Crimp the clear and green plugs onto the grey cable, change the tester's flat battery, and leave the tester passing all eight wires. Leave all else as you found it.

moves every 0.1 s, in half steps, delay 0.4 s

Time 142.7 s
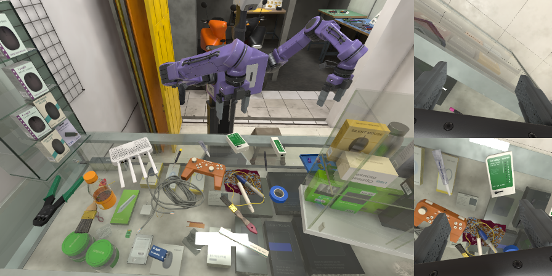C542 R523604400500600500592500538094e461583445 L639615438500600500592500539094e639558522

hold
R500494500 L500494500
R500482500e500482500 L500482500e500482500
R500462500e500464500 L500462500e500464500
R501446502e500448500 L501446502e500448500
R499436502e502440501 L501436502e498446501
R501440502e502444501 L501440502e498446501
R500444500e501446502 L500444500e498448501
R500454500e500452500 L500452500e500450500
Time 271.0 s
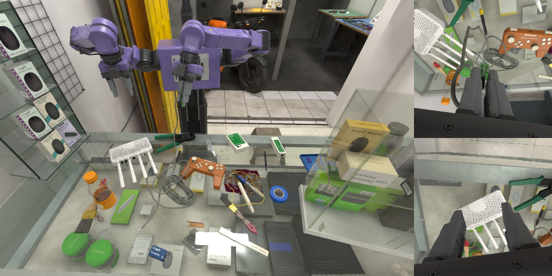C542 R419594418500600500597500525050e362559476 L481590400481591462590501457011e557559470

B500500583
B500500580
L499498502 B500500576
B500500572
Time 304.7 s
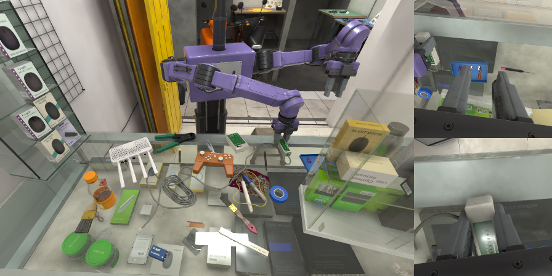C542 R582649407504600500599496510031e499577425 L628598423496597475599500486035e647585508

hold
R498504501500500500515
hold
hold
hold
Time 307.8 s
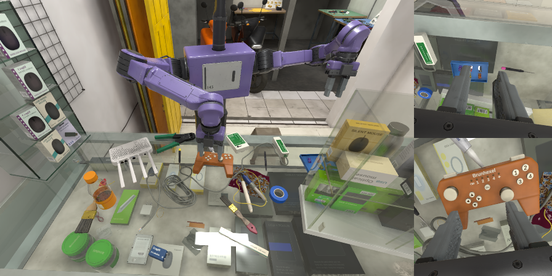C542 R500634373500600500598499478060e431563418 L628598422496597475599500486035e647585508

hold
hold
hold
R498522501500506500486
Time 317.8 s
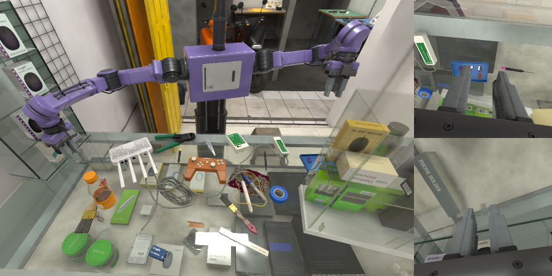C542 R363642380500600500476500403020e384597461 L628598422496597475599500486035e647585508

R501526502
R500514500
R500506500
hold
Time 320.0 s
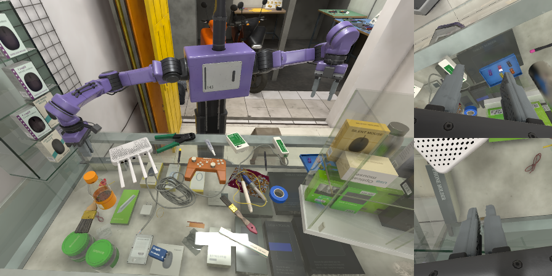C542 R382638381497600499511499401011e384600463 L613598419497599483576491435051e646579497

R625466504499444502500 L416500479509572494500
R625468504499444502500 L423500481509574494500
R627470504498446501500 L431500483509572496500e464496435
R628470506498446501500 L440500485508564498500e466502441
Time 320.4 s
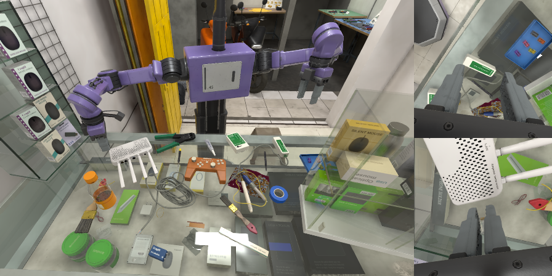C542 R405630381495600497550500413011e384595460 L594598413498600491534492406051e640574480

R628472506498446501500 L451500488506554498500
R630472505496446501500 L469500492504534499500
R630474505496446501500
R630474505496446501500
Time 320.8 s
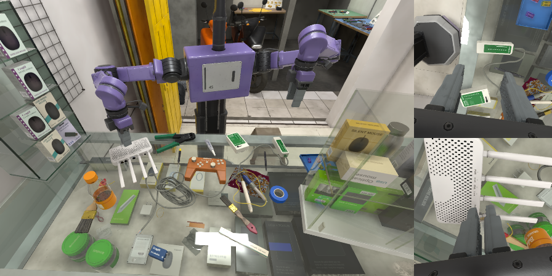C542 R424625382494600494573500432011e386588456 L582598410499600497494497400051e635571471

R630476505498444499500
R632476505498442499500
R630480505496442499500e560454447
R628480506496440499500e563462448
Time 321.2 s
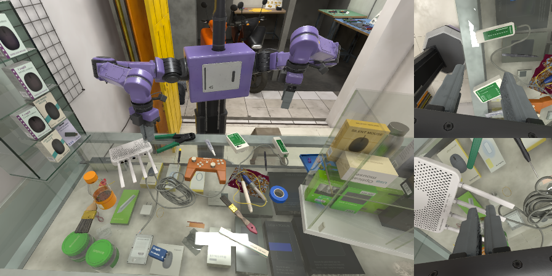C542 R447620383495599491591501459011e391576448 L575598408500600500469500405051e631572465

R623482505495438497500e563472450
R615482505495438497500e562478455
R607484505495438497500e557486458
R597486506495438497500e552494462
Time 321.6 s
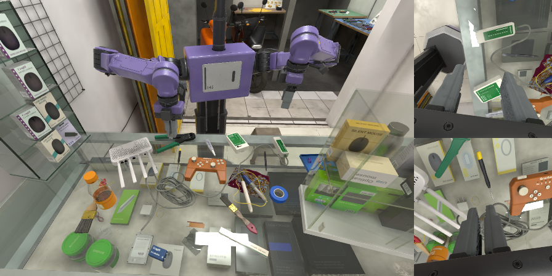C542 R472616384499599487600501497011e405564436 L575598409500600500469500405051e631572465

R586488504497440497500
R575490503497452497500
R565492504499466498500
R544494503499482498500
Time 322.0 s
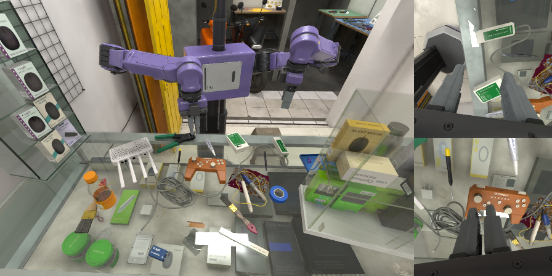C542 R490613384504599485595501530011e413561430 L575598409500600500469500405051e631572465

hold
hold
hold
hold
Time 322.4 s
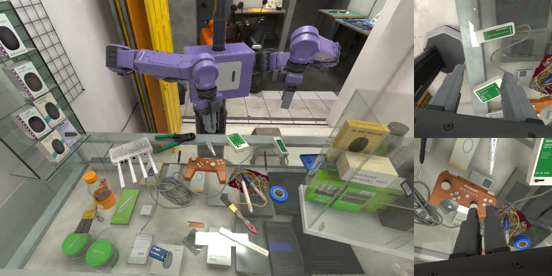C542 R506611385510599486581500559011e423559424 L575598408500600500469500405051e631572465

hold
B500500506
B500500515
B500500527
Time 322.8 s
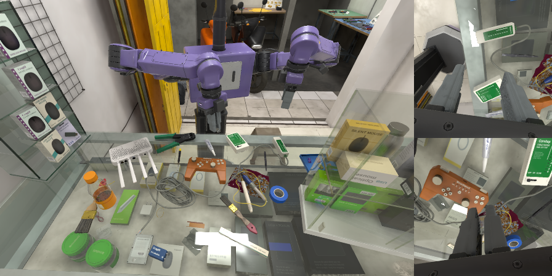C542 R507611385511599486580500560011e423559424 L575598409500600500469500405051e631572465

R502500501 L502500501 B500500538
R504500501 L505500503 B500500548
B500500556
B500500564
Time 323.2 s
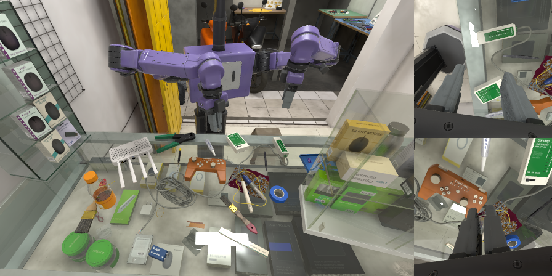C542 R510611385511598487578500562011e426559420 L578598410500600500472500404051e633572469

R502498501 B500500571
L501500502 B500500576
B500500579
R501500502 B500500582
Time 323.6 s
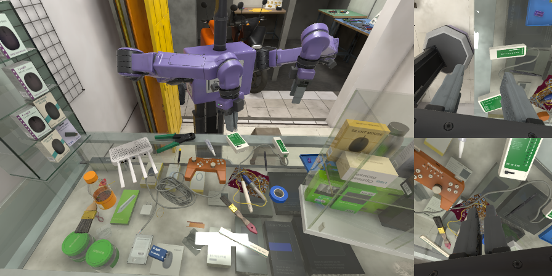C542 R526611386512599488570500571011e437559411 L590598419500600500484500401051e637572483

B500500583
B500500582
B500500579
B500500575
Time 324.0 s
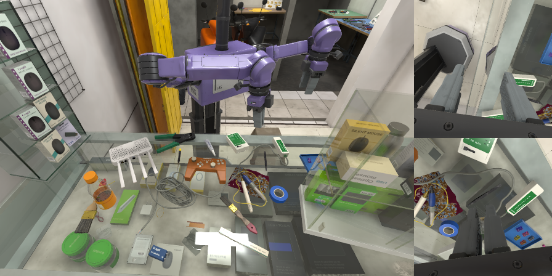C542 R552611392515599491553500585011e460559398 L608598438500600500505500400051e640572511

B500500570
B500500563
B500500555
B500500546
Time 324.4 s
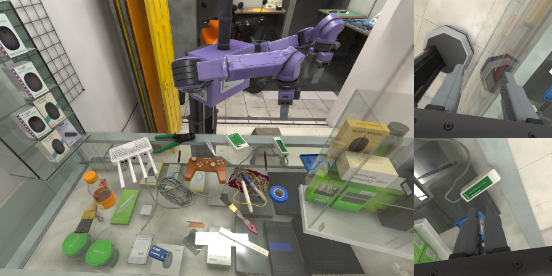C542 R582611407516599495529500596011e495559388 L623598467500600500532500405051e634572548

B500500536
R497500497 B500500525
L499500496 B500500514
R497500495 L498500494 B497500505
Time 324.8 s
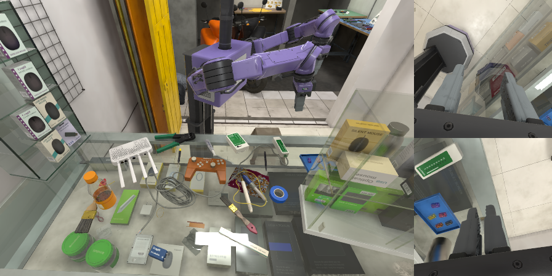C542 R598611420517599498513500599011e511559387 L628598485500600500546500411051e627572564

B489500500
B475500499
R493496504 B461500499
B450500500
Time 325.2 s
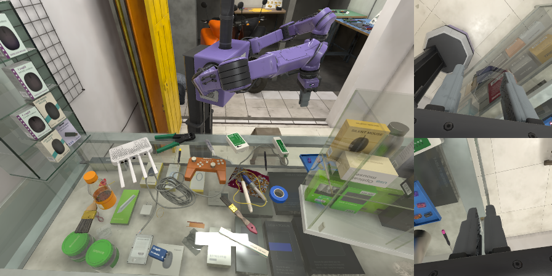C542 R604611427517599499505500600011e521559387 L630598495500600500553500416051e623572573

B442500500
B438500500
B437500500
B439500500
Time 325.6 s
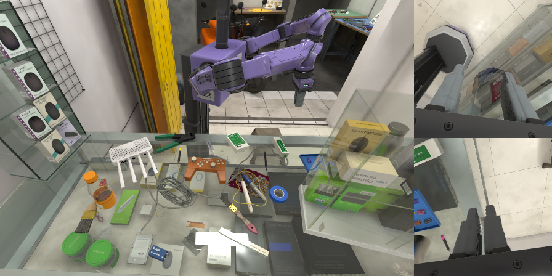C542 R597612430516599500505499600011e513559391 L623599497499600500554501416051e614572577

B445500500
B455500500
B466500500
B480500500
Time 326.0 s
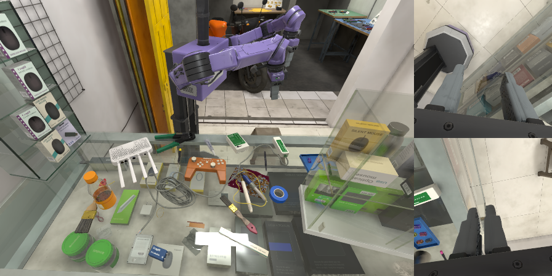C542 R571611444517598499505500600011e485559406 L596598512500600500553500415051e586572592

B493500498
B501500492
B502500483
B502500472
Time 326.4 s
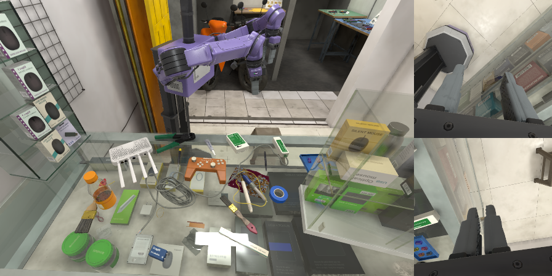C542 R555610453518598499505500600011e473559412 L581598520500600500553499415051e575572598

B502500462
R492496500 L491496498 B503500453
B504500445
R501502496 B505500437
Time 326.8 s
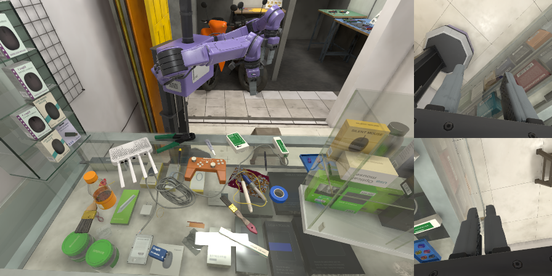C542 R553611450517599499508500600011e466559413 L581599516499600500551500414051e576572594

B505500430
L499500498500502500500 B505500425
B505500421
R494498502 B506500419
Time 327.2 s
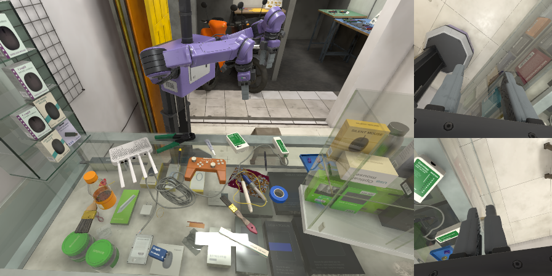C542 R542610439517598497520500598011e454559412 L577598502500600500540500408051e583572581

B506500417
B506500416
B506500416
B506500419
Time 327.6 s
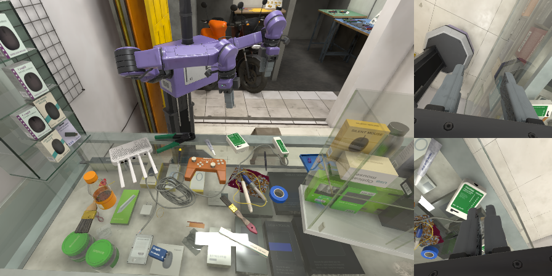C542 R521611423516599493540500592011e429559416 L570598476500600500519500402051e591572553

B506500423
B505500428
B505500434
B504500441
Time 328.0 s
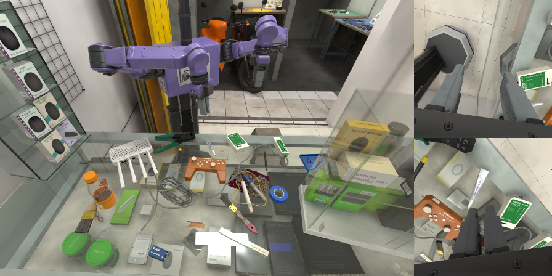C542 R494611410514599490561500579011e403559426 L554598450500600500495500400051e593572519

B504500449
R502500501 B503500458
L502500501 B503500468
B502500478
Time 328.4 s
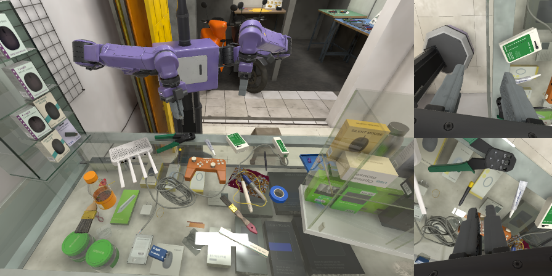C542 R466611405511598487578500563011e379559442 L534598430500600500472500404051e587572485

B501500488
R504498501 L505500503500498500500 B502500492
R504498501 B506500484
L500500500 B513500467
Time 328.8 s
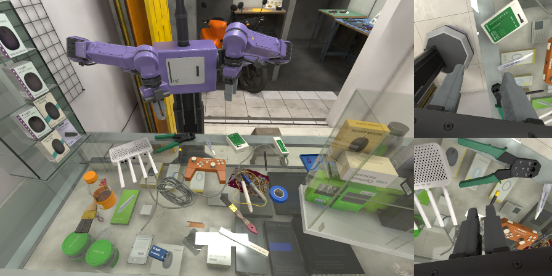C542 R452611404510598486585500553011e371559450 L522598422500600500461500408051e582572472

R497502495 B520499449
R492504492 B525499437
L492502492 B527498431
B527498430
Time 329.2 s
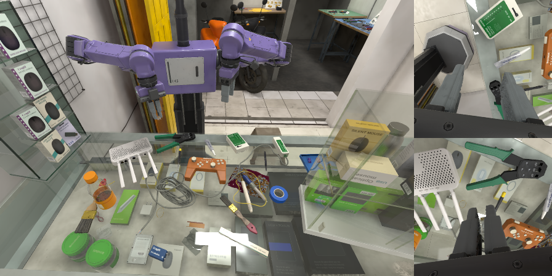C542 R449610404509599485586500551011e370559452 L520598420500600500459500409051e581572469

R499498504 B525498435
B521499447
B515499462
R505498503 B508500479
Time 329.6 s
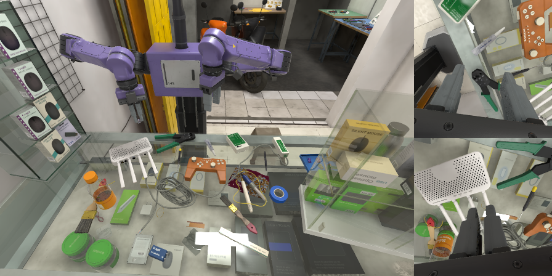C542 R429611398506599484593500536011e359559459 L501599402500600500444500417051e570572441

L505498503
R507498502 L507498504
R507498502
R502500499
